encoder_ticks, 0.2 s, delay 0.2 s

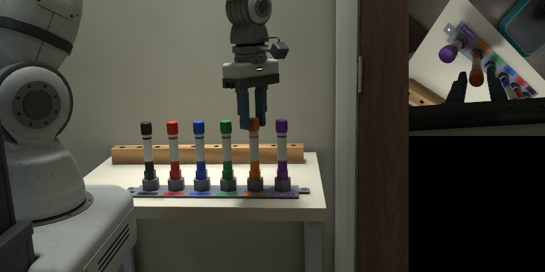R joints 42 20 118 0 43 91, 392 -302 150, 0 0 -100, -73 68 0, 32. Torso joints 536. Base. Camera -590 -374 353, 96 17 -23, 16 -99 -5
2528,2272,3387,2045,2534,3084,32,536,0,0,2048

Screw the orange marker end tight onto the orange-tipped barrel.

2528,2274,3384,2045,2537,2426,32,536,0,0,2048
